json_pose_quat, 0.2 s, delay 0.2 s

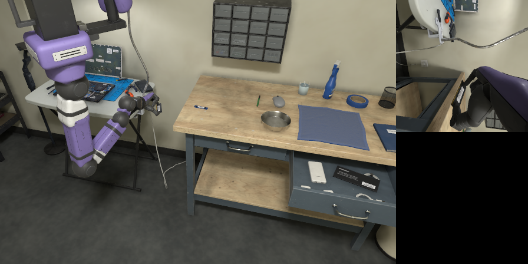R 415 114 208, 69 -27 -67, 51 84 18, 29, tips 16 15 111, 15 86 110, 7 32 70, -8 29 64, -17 31 56. Base. Camera -240 -1016 1042, 50 62 -61, 78 -63 0
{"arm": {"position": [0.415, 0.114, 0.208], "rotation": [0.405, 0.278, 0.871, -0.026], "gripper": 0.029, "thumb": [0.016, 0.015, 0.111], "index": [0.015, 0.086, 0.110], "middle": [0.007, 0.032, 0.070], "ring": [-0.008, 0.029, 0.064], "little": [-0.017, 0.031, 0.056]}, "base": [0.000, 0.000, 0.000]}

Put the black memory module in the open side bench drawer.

{"arm": {"position": [0.415, 0.113, 0.208], "rotation": [0.405, 0.278, 0.870, -0.027], "gripper": 0.014, "thumb": [0.017, 0.040, 0.100], "index": [0.021, 0.052, 0.099], "middle": [0.007, 0.032, 0.071], "ring": [-0.008, 0.029, 0.063], "little": [-0.016, 0.031, 0.057]}, "base": [0.078, -0.104, -0.226]}
